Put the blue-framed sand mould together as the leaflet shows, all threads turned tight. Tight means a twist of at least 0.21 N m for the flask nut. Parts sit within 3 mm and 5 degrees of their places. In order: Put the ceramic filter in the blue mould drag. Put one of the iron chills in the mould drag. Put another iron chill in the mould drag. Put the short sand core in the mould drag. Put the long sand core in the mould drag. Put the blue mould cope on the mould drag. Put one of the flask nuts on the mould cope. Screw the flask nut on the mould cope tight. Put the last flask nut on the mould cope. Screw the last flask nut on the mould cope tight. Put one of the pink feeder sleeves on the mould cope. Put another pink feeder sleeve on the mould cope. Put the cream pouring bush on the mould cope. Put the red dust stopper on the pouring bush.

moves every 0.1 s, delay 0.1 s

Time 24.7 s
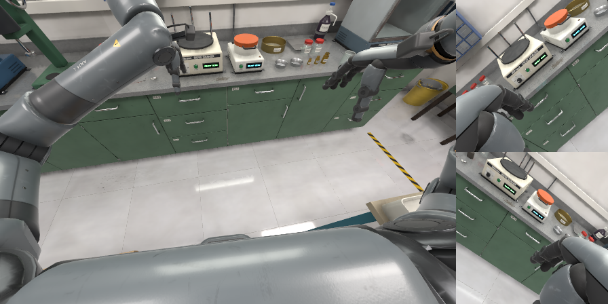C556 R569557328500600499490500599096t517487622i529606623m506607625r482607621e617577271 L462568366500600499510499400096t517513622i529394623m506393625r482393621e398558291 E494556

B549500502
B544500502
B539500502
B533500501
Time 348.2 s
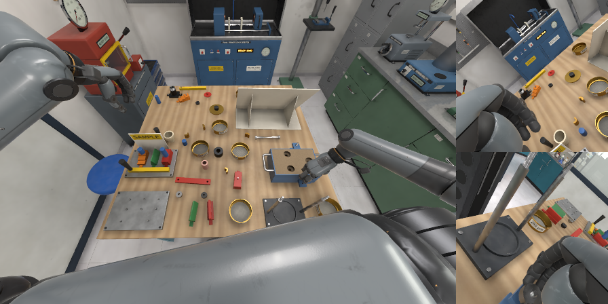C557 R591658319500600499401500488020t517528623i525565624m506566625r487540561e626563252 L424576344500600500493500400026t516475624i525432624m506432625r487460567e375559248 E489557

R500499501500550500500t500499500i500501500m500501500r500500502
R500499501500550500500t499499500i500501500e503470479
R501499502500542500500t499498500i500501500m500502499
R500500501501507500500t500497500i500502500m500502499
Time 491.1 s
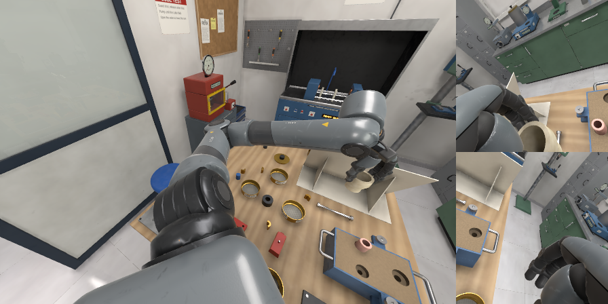C539 R623602219500600500581500559040t517519624i526575625m506575625r487540566e566589129 L596583323500600500400500490050t516488624i526422625m506421625r486457556e494568355 E569539

R500500498 L500500498t502485499i500506499 B500500466
B500500457
L501500498 B500500450
L501499499 B500500444
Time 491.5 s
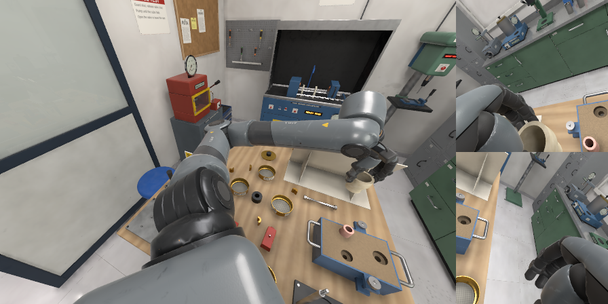C539 R623602218500600500581500559040t517519624i526575625m506575625r487540566e565589129 L596583323500600500400500490050t516488624i526422625m506421625r486457556e494568355 E569539

R499500499 B500500438
B500500432
B500500426
L500499498 B500500422
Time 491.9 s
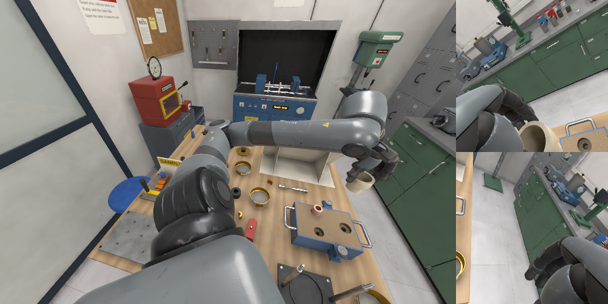C539 R623602218500600500581500559040t517519624i526575625m506575625r487540566e568589131 L597583323500600500400500490050t516488624i526422625m506421625r486457556e491568355 E569539

B500500419
R500500499 B500500418
B500500418
B500500419
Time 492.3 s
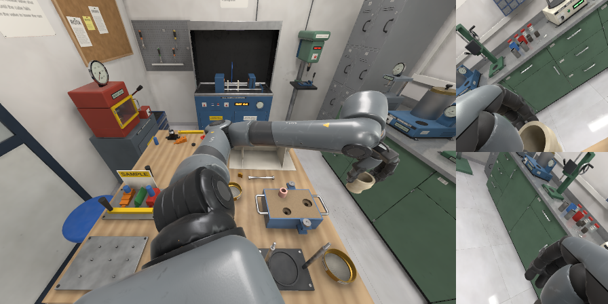C539 R623602218500600500581500559040t517519624i526575625m506575625r487540566e565589129 L597583322500600500400500490050t516488624i526422625m506421625r486457556e495568355 E569539

B500500420
B500500423
B500500427
B500500432
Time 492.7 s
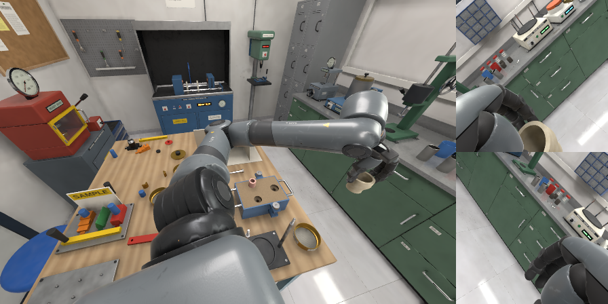C539 R623602218500600500581500559040t517519624i526575625m506575625r487540566e565589129 L597583322500600500400500490050t516488624i526422625m506421625r486457556e495568355 E569539

B500500439
L499500501 B500500446
B500500453
R500499501 B500500461
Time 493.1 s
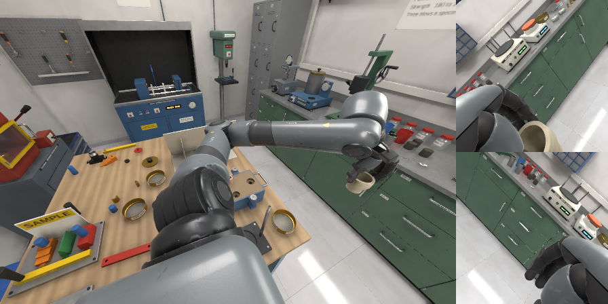C539 R623602218500600501581500559040t517519624i526575625m506575625r487540566e565589129 L597583323500600500400500490050t516488624i526422625m506421625r486457556e495568355 E569539

B500500470
R499500501 L499499501 B500500480
R499500501 B500500489
R499500502 L498500502
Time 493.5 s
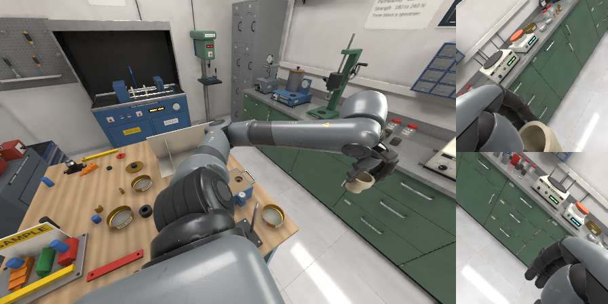C539 R623602218500600501581500559040t517519624i526575625m506575625r487540566e565590129 L596583323500600500400500490050t516488624i526422625m506421625r486457556e494568355 E569539

hold
hold
hold
hold
